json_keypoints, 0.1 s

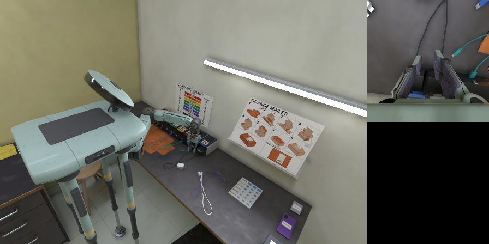R 686 -99 835, 0 0 -100, -19 98 0, 28. Base. Camera -204 -777 1808, 63 56 -55, 70 -71 8
{"arm": {"points": [686.2, -99.8, 955.0, 690.8, -123.1, 835.0, 681.9, -75.8, 835.1]}, "base": [0.0, 0.0, 0.000]}

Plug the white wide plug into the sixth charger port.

{"arm": {"points": [658.7, -153.2, 955.0, 667.5, -175.2, 834.9, 650.1, -130.3, 835.1]}, "base": [-0.1, 0.0, 0.000]}
